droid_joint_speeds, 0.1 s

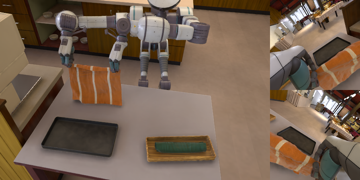R joints 119 87 -57 106 -102 78 -153, 682 -580 257, 6 -1 -100, 99 -16 6, 0, tips 24 45 134, 29 65 136, 8 56 79. L joints 144 0 -85 88 67 -87 79, 724 -303 255, 6 -1 -100, -99 16 -6, 0, tips 24 -46 133, 28 -65 135, 9 -56 79. Torso joints 268. Base. Camera 1700 -194 997, -74 0 -67, -1 100 2

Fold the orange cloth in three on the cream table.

[-0.15, 0.32, -0.06, 0.34, 0.06, -0.24, 0.12, 1.00, 0.000, 0.000, 0.000, 0.000, 0.000, 0.000, 0.000, 0.000, 0.000, -0.08, 0.06, -0.03, 0.37, -0.09, -0.09, 0.29, 1.00, 0.000, 0.000, 0.000, 0.000, 0.000, 0.000, 0.000, 0.000, 0.000, 0.000, 0.000, 0.000, 0.00]
